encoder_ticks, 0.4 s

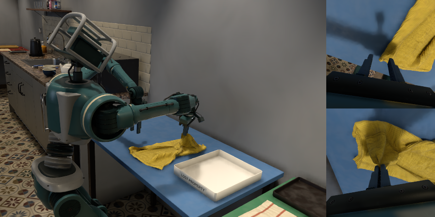R joints 96 12 -111 57 112 -65 -74, 610 -53 893, 10 21 -97, -91 -38 -18, 4. L joints 117 25 -121 118 -75 64 93, 365 80 914, 0 1 -100, 18 -98 -1, 40. Torso joints 357. Base. Camera -407 -1133 1507, 59 75 -31, 79 -60 5
3141,2188,785,2694,3318,1312,1209,4,3375,2331,676,3386,1190,2776,3107,40,357,0,0,2048

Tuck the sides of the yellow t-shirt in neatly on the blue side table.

3105,2131,773,2655,3281,1339,1229,1,3375,2331,676,3386,1190,2776,3106,40,357,0,0,2048
